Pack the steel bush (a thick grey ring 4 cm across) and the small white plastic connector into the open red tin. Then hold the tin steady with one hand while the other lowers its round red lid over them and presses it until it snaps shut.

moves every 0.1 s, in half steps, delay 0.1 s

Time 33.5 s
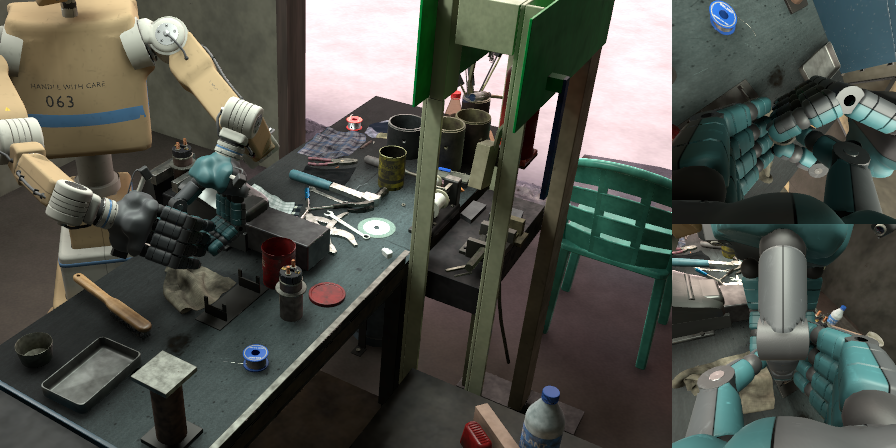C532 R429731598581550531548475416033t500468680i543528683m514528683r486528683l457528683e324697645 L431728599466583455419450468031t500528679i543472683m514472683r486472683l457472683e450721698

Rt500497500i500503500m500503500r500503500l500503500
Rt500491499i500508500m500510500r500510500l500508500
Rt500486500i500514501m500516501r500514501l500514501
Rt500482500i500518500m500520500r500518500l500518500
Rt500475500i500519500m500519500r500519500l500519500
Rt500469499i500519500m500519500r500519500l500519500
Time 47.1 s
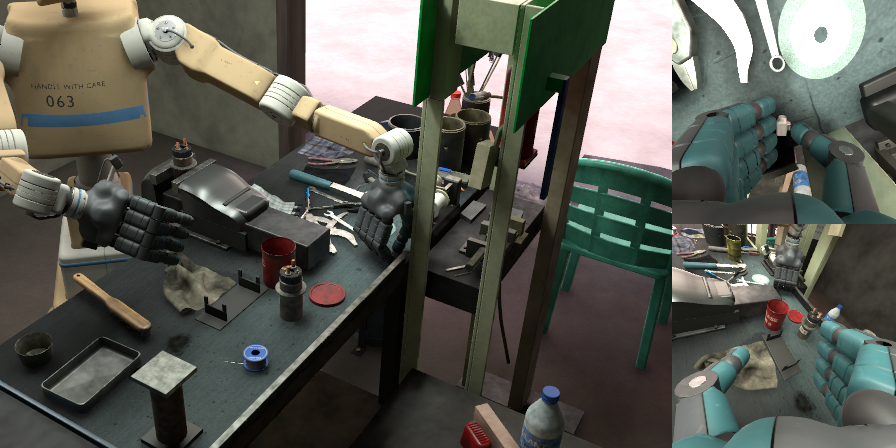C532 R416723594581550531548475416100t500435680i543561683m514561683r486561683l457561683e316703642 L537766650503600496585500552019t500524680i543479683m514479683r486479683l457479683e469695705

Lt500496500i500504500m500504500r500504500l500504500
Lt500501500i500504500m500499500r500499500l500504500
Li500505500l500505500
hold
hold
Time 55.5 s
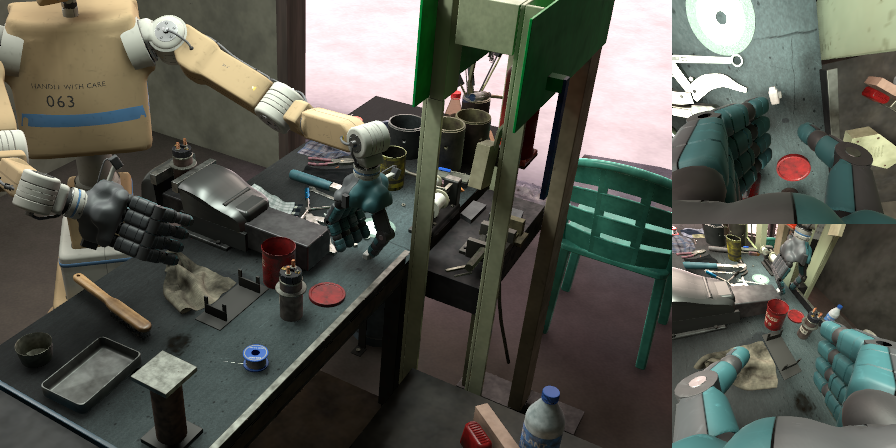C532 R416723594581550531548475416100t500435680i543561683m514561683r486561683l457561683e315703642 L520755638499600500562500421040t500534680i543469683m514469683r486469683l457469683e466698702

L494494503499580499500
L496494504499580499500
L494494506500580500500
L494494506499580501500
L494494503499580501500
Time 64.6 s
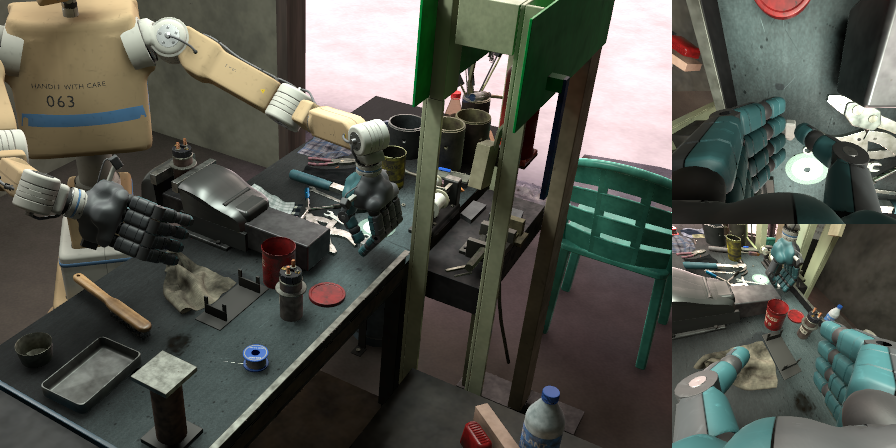C532 R416723594581550531548475416100t500435680i543561683m514561683r486561683l457561683e315703642 L524760649505600497415505552012t500529680i543491683m514491683r486491683l457491683e471705718

L494478503
L490466499500504500500
L480456494499506501500
L466446486496510501500
L456444479494512503500
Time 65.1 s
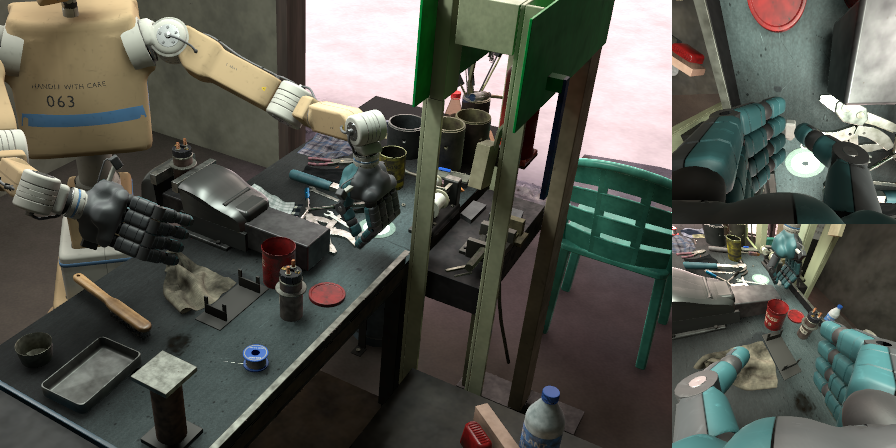C532 R416723594581550531548475416100t500435680i543561683m514561683r486561683l457561683e315703642 L520751647504600496418506557012t500529680i543491683m514491683r486491683l457492683e472703719

L447448471493514504500
L440452466492516503500
L435456461490514501500
L432458458490512501500
L432462458489510503500
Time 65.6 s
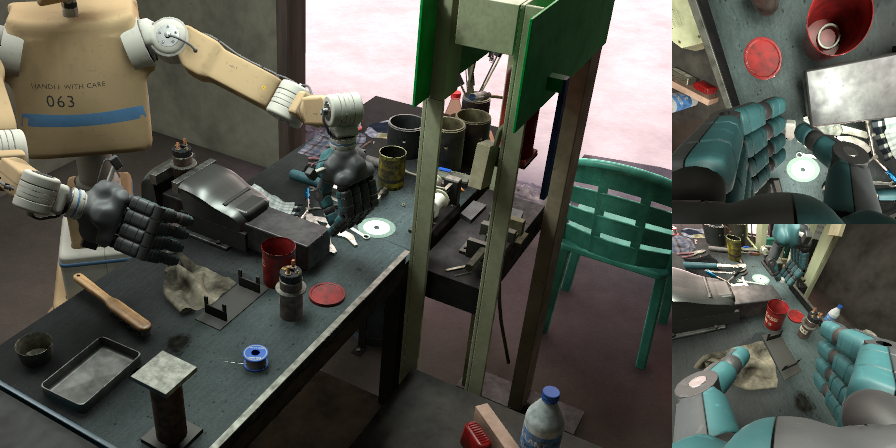C532 R416723594581550531548475416100t500435680i543561683m514561683r486561683l457561683e315703642 L506740638502599488425509566012t500529680i543492683m514492683r486491683l457492683e472702718

L429468461487510502500
L426476464487508502500
L425480465489504503500
L423490467490500501500
L426500472490498501500
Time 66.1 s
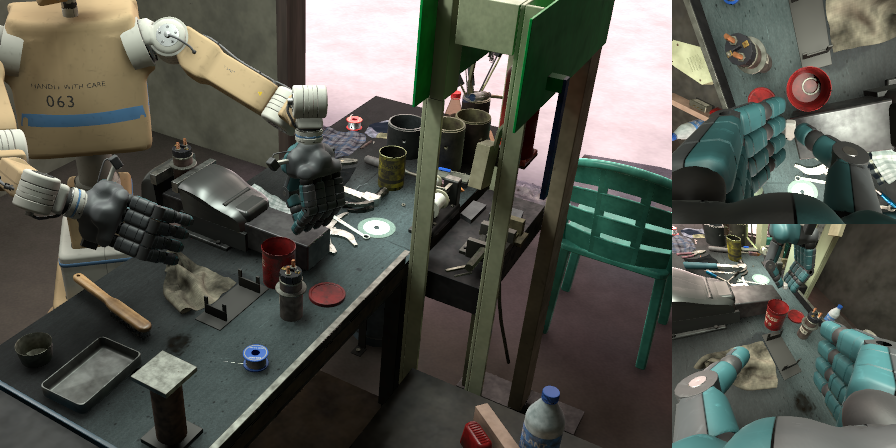C532 R416723594581550531548475416100t500435680i543561683m514561683r486561683l457561683e316703642 L486733626501597477429517569012t500529680i543492683m514492683r486491683l457492683e469706714

L438512481492498503500
L450518488493498501500
L466520495496498501500
L479518499
L490512501
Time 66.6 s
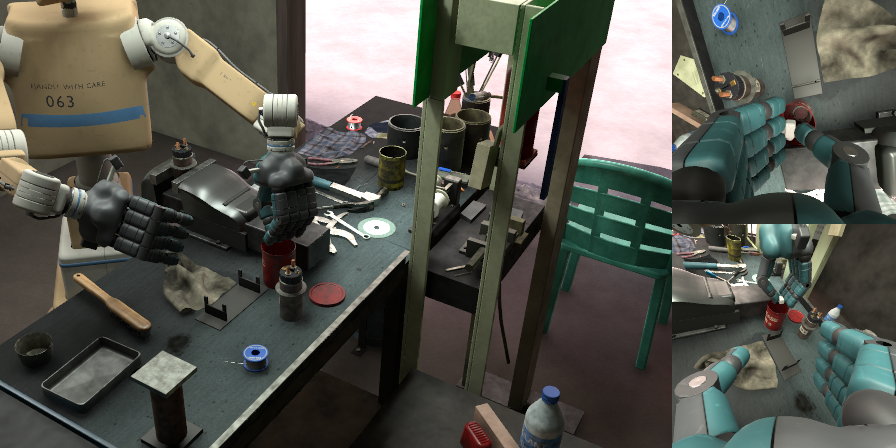C532 R416723594581550531548475416100t500435680i543561683m514561683r486561683l457561683e316703642 L473738621501596472428520566012t500529680i543492683m514492683r486492683l457492683e464714713

L496506501499500501500
L499500501
hold
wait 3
L500496503
hold
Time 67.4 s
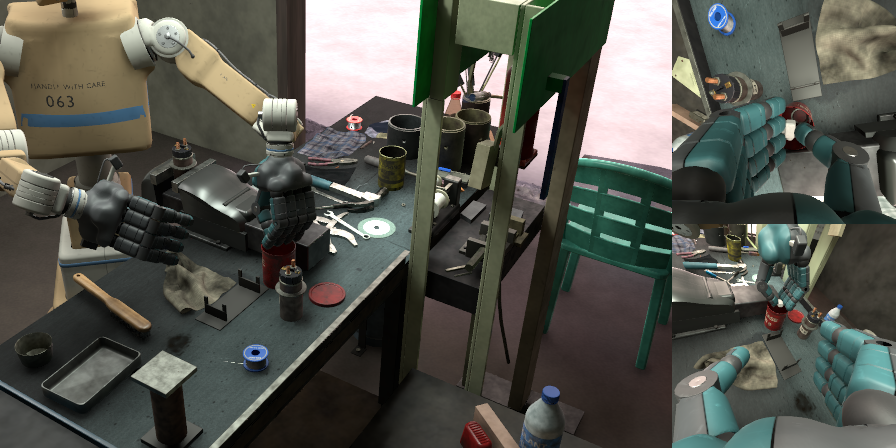C532 R416723594581550531548475416100t500435680i543561683m514561683r486561683l457561683e316703642 L473740621500596471428520566012t500529680i543492683m514492683r486492683l457492683e463716714

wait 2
Lt500498500i500501500m500502500r500501500l500501500
Lt500501500i500501500m500501500r500501500l500501500
Li500499500m500499500r500499500l500499500
Lt500502500i500498500m500498500r500498500l500498500
Lt500502500i500497500m500497500r500497500l500497500
Lt500503500i500497500m500497500r500496500l500497500
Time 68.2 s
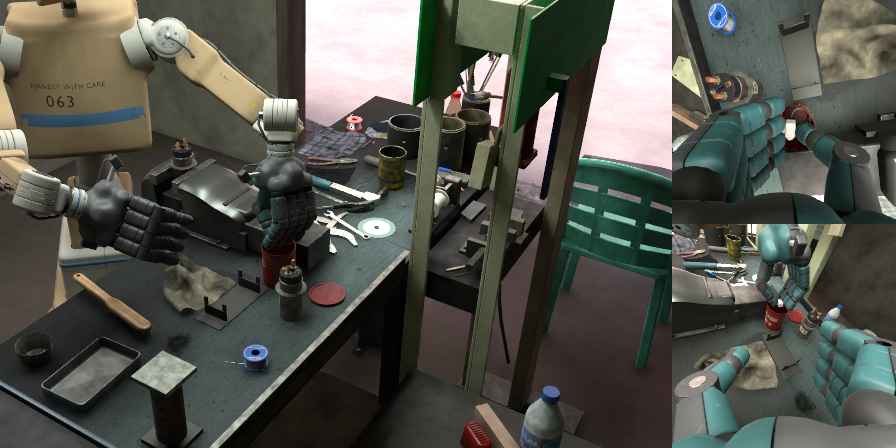C532 R416723594581550531548475416100t500435680i543561683m514561683r486561683l457561683e316703642 L473740621500596471428520566015t500531680i543490683m514490683r486490683l457490683e463716714

Lt500506500i500489500m500489500r500489500l500489500
Lt500504500i500485500m500485500r500485500l500485500
Lt500502500
Lt500499500
Lt500497500
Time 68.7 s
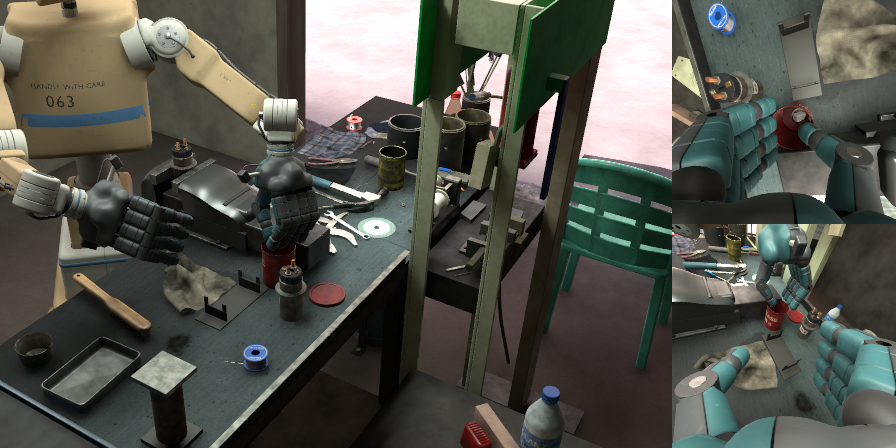C532 R416723594581550531548475416100t500435680i543561683m514561683r486561683l457561683e316703642 L473740621500596471428520566034t500535680i543475683m514475683r486475683l457475683e463716714

Lt500496500
Lt500495500
hold
hold
hold
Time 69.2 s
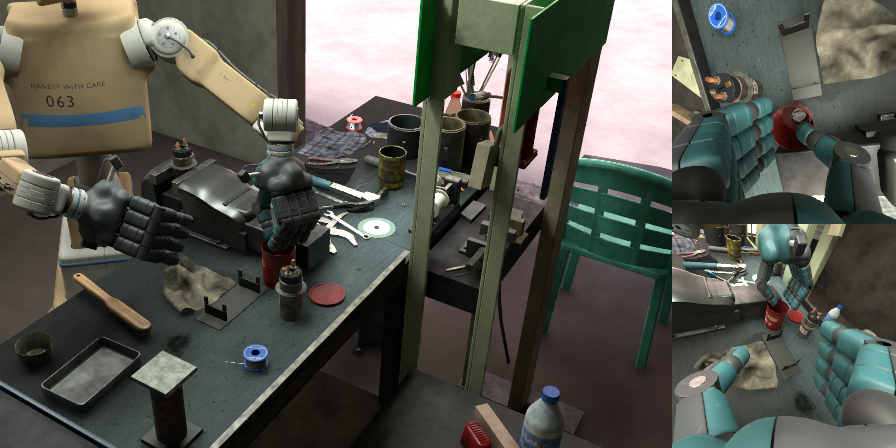C532 R416723594581550531548475416100t500435680i543561683m514561683r486561683l457561683e316703642 L473740621500596471428520566030t500530680i543474683m514474683r486474683l457474683e463716714

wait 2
L497490503
L497484503t500503500i500496500m500496500r500496500l500496500
L497480503t500509500i500491500m500491500r500491500l500491500
L497482503501500499500t500514500i500486500m500486500r500486500l500486500
L497488503t500518500i500483500m500483500r500483500l500483500
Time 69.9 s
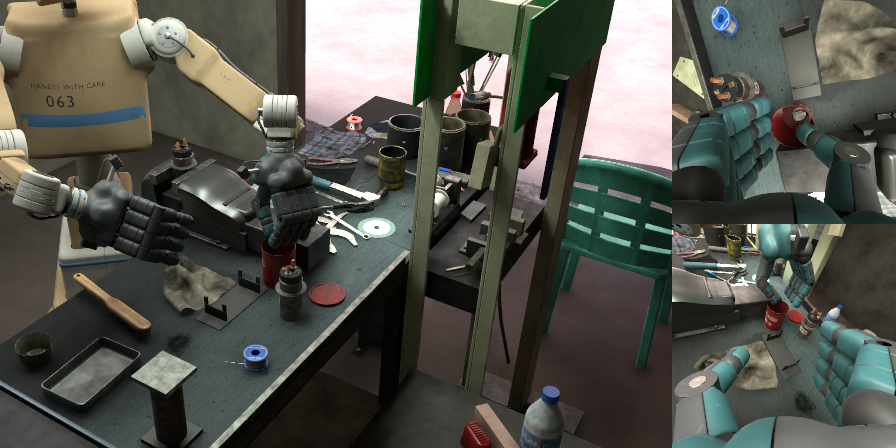C532 R416723594581550531548475416100t500435680i543561683m514561683r486561683l457561683e316703642 L473737621501596472428520566044t500535680i543466683m514466683r486466683l457466683e464714713

L496492504500500497500t500520500i500482500m500482500r500482500l500482500
Lt500521500i500481500m500481500r500481500l500481500
L497496506500498497500t500519500i500483500m500483500r500483500l500483500
L496496507t500514500
L494496506501500499500
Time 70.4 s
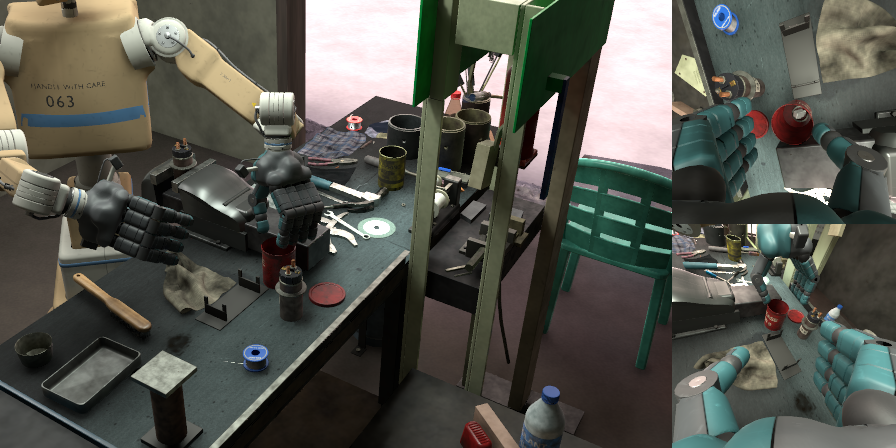C532 R416723594581550531548475416100t500435680i543561683m514561683r486561683l457561683e316703642 L472737622503596472428521566090t500558681i543442684m514442684r486442684l457442684e464715713

L496496504500500497500
L496496504500500497500
hold
L496496504500500497500
L496496504
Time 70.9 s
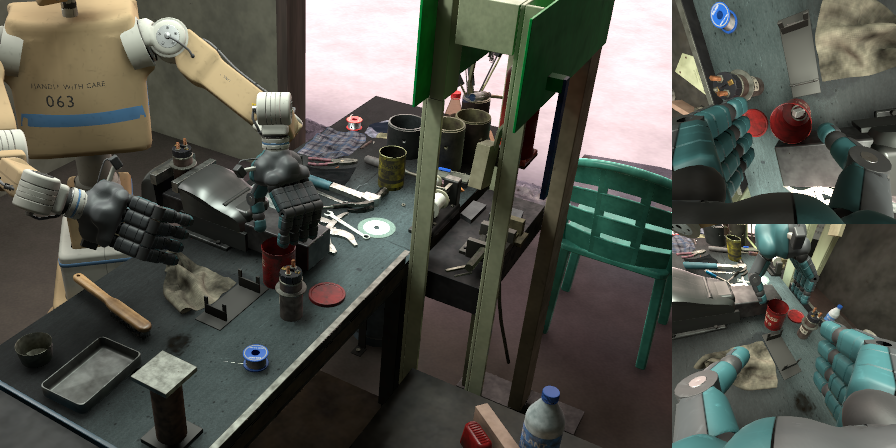C532 R416723594581550531548475416100t500435680i543561683m514561683r486561683l457561683e316703642 L472737623504596472428522566099t500564680i543439684m514439684r486439684l457439684e464715713

L496496504501498499500
hold
L497494503
hold
hold
hold
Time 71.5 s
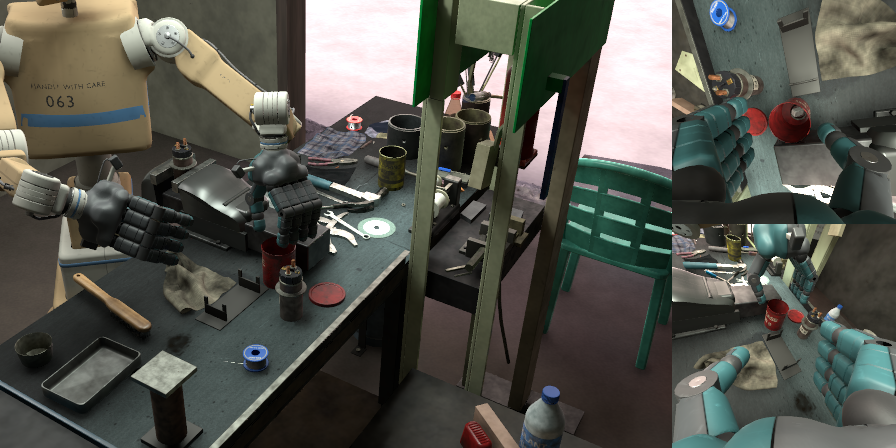C532 R416723594581550531548475416100t500435680i543561683m514561683r486561683l457561683e316703642 L472737623506596473428523565099t500564680i543439684m514439684r486439684l457439684e463716713

L497504503500500497500
L497512503500500494500
L497524503501500493500
L496534501501498490500
L496540501501498490500
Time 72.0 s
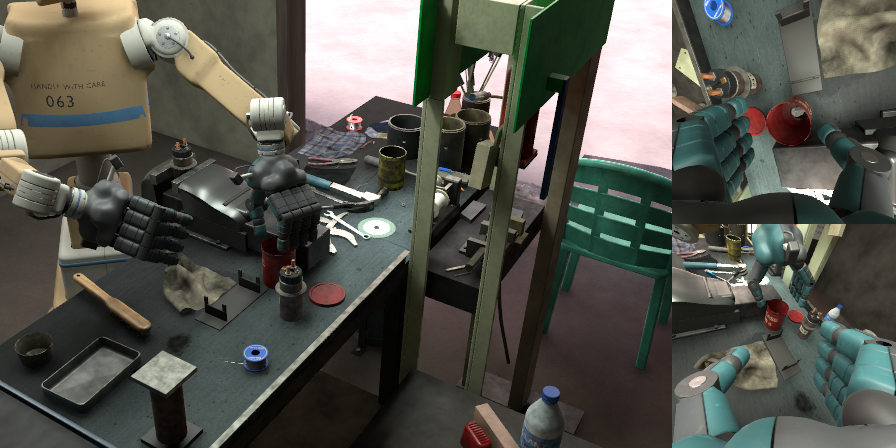C532 R416723594581550531548475416100t500435680i543561683m514561683r486561683l457561683e316703642 L472742623510596474429525565099t500564680i543439684m514439684r486439684l457439684e461718713

L497538503501498493500
L497536503
L497532503
L497520503
L496512501499500499500
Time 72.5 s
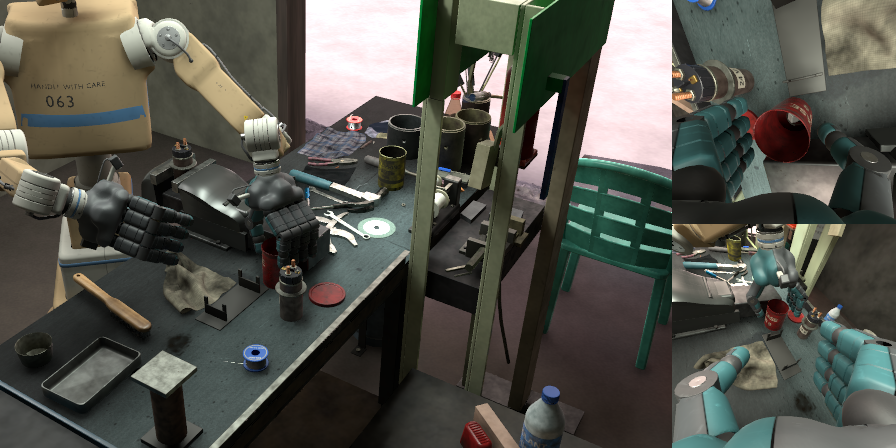C532 R416723594581550531548475416100t500435680i543561683m514561683r486561683l457561683e316703642 L472753623514596475429527565099t500564680i543439684m514439684r486439684l457439684e456727715

hold
hold
hold
Lt500495500i500506500m500506500r500506500l500506500
Lt500489500i500511500m500511500r500511500l500511500
Lt500488500i500512500m500512500r500512500l500512500
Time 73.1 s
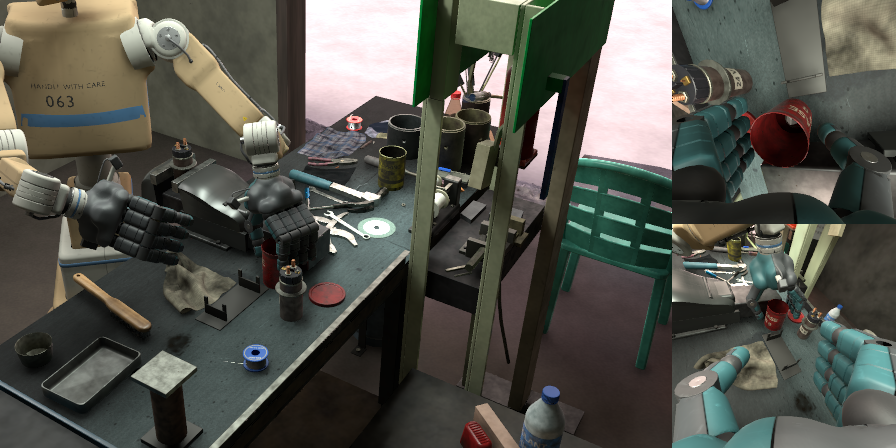C532 R416723594581550531548475416100t500435680i543561683m514561683r486561683l457561683e316703642 L472754623514596474429528565096t500563680i543441684m514441684r486441684l457441684e456728715

Lt500488500i500512500m500512500r500512500l500512500
Lt500488500i500512500m500512500r500512500l500512500
Lt500488500i500510500m500500499r500510500l500510500
Lt500492499i500502499m500502499r500502499l500502499
Lt500481497i500505499m500504499r500504499l500505499
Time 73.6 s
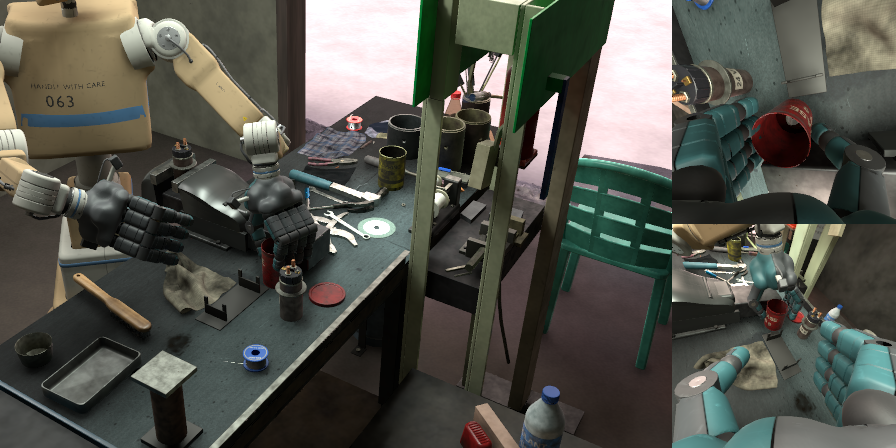C532 R416723594581550531548475416100t500435680i543561683m514561683r486561683l457561683e316703642 L472754623514596474429528565073t500552681i543454684m514454684r486454684l457454684e456728715

Lt500472494i500509498m500509498r500509498l500509498
Lt500474495
Lt500472494i500512498m500513498r500513498l500512498
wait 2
R496498501500502497500 L499488501
R496504496501506496500 L499478501
R494510489501512493500 L499462501
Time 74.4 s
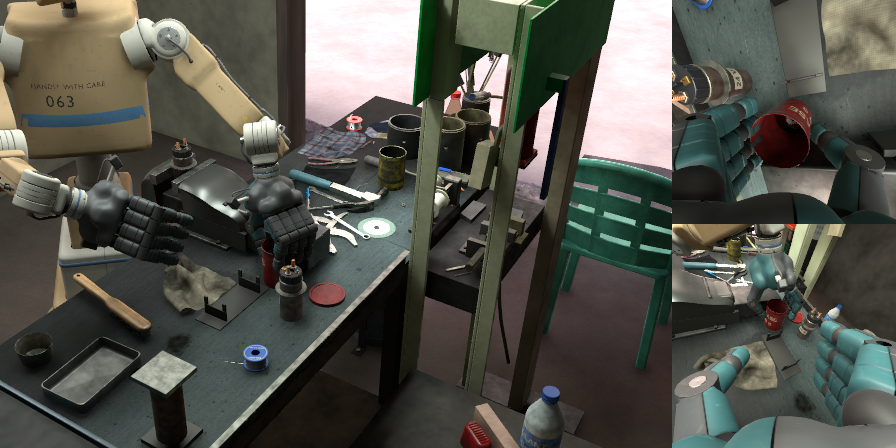C532 R416723594581549531547475416100t500435680i543561683m514561683r486561683l457561683e315703642 L472754623514596474429528565070t500550680i543454683m514454683r486454683l457454683e456727715

R494516483503518491500 L496448499
R494522480504522487500 L490434490497496506500
R497524477507524484500 L486428477496492510500
R497524477508526483500 L476432462493490516500
R498520482508526483500 L466440449492490520500
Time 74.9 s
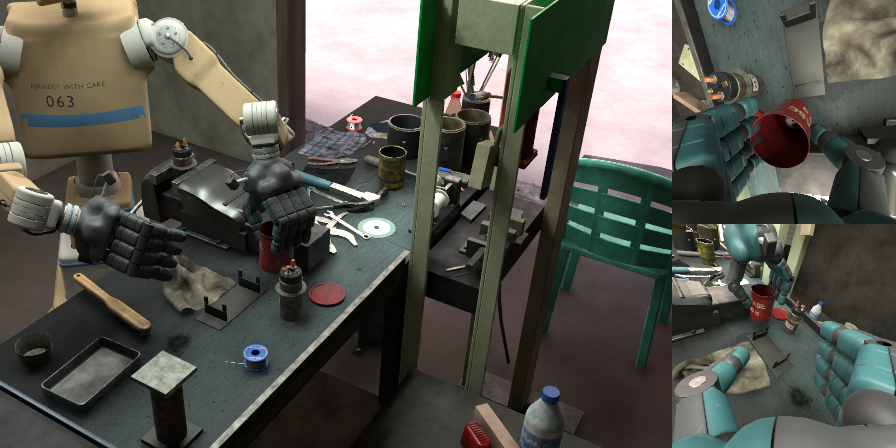C532 R416729587590540518530475408100t500435680i543561683m514561683r486561683l457561683e312714646 L470740620512596473426526562070t500550680i543454683m514454683r486454683l457454683e459720709

R498518484508524483500 L457460441496492521500
R498516484508524483500 L450480434497494520500
R494516483508526486500 L444498431500494517500
R491512480508526486500 L442508431502492513500
R490508482507522487500 L437508433501492507500
